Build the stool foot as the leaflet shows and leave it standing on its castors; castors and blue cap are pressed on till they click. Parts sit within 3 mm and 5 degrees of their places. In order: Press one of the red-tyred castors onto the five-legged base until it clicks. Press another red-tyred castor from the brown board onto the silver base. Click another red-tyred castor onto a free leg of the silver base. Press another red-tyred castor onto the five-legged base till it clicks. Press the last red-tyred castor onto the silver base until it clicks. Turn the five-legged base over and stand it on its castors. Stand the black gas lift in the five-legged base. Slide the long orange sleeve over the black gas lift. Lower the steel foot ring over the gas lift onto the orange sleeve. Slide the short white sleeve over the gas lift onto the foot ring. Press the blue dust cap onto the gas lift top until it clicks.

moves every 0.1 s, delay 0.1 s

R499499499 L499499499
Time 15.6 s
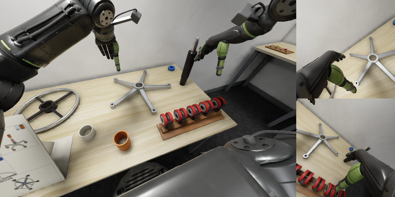C548 R558550341499600500463500593096t515488623i521606624m504606625r487607622l472604602e619516264 L463555357501600500537500407096t515512623i521394624m504394625r487393622l472396602e417532286 E479548

L493497499501501501500
L482493500501501502500
L469488501502502504500
L458485502503503506500
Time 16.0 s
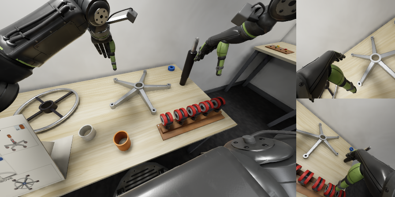C548 R558550341499600500463500593096t515488623i521606624m504606625r487607622l472604602e619516264 L456552358497600501535502406096t515512623i521394624m504394625r487393622l472396602e413531284 E479548

L453483502503503507500
L452482502503503507500
L452482502503503507500
L451483502503503507500e480493484
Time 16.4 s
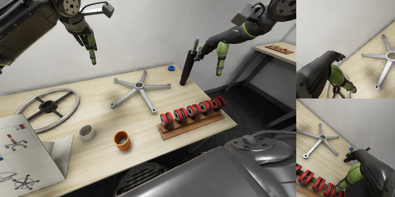C548 R558550341499600499463500593096t515488623i521606624m504606625r487607622l472604602e619516265 L432544359486599507529511405096t515512623i521394624m504394625r487393622l472396602e403530278 E479548

L452483501503503507500
L452482499503504507500
L454483493503504507500
L456483485503503508500
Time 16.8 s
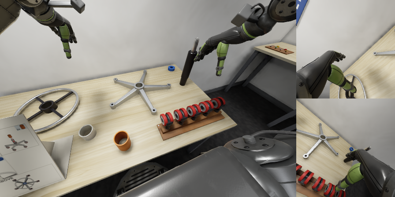C548 R558550341499600499463500593096t515488623i521606624m504606625r487607622l472604602e620516264 L414538359477597511523517404096t515512623i521394624m504394625r487393622l472396602e395528270 E479548

L461483475503503508500
L467483466503503507500e473499467
L471484459503503506500e473499463
L474486456502503506500e475502462
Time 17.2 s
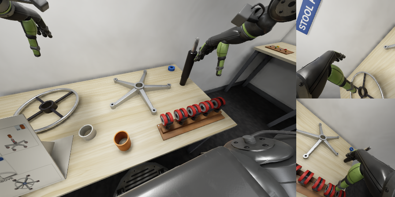C548 R558550341499600500463500593096t515488623i521606624m504606625r487607622l472604602e620516265 L399531346467593517516524404096t515512623i521394624m504394625r487393622l472396602e383528257 E479548

L475486456502503506500e478503462
L476486456502503506500
L476487456502503506500
L476486456502503506500
